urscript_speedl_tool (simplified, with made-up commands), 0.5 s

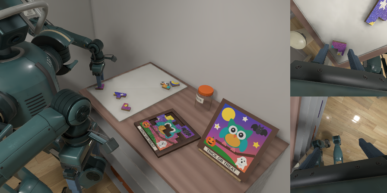R -145 506 349, 0 100 0, -20 0 -98, 110. L -240 710 1053, 0 100 0, -4 0 -100, 55. Base. Camera 756, 0 61 79, 100 -1 0

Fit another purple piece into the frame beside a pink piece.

right: speedl(in_tool([0.000, 0.000, 0.000, 0.00, 0.00, 0.00]), a=5)
right: rq_move(0)
left: speedl(in_tool([0.001, 0.001, 0.024, -0.02, 0.00, -0.02]), a=5)
left: rq_move(129)
set_base([0.000, 0.000, 0.000])
